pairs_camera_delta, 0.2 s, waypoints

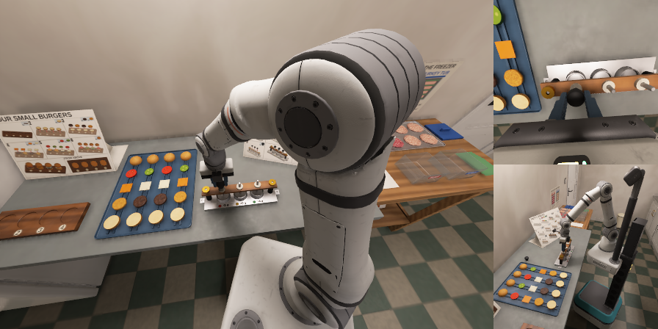R -104 74 648, 0 62 78, 99 -10 9, 32. Base. Head 15 52. Camera 684, 0 -62 -78

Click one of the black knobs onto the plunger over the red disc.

position x=+0 y=+3 z=+4 rotation rx=+0.1 ry=-0.1 rz=+0.0 grip=+10 | base forward=+0 left=+0 turn_left=+0.0
